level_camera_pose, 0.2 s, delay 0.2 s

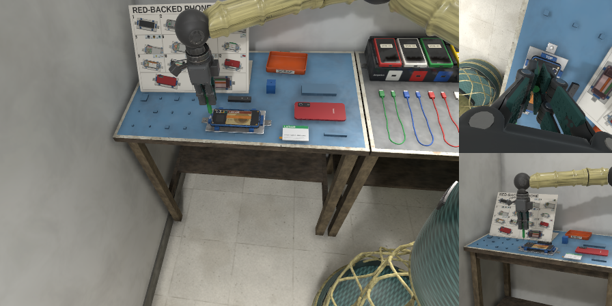R -126 627 669, 0 100 0, 9 0 100, 6. Base. Camera 1585, -8 81 59, 100 9 0
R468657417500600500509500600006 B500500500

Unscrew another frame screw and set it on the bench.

R468659417501600500431501573000
